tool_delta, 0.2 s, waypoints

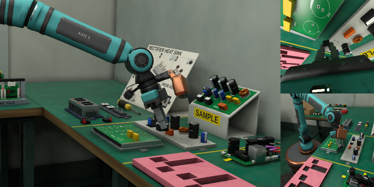R 95 375 1493, 41 90 -11, 25 0 97, 19. Camera 442, 1 18 98, 100 -4 0

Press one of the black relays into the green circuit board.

R535502483480500459481
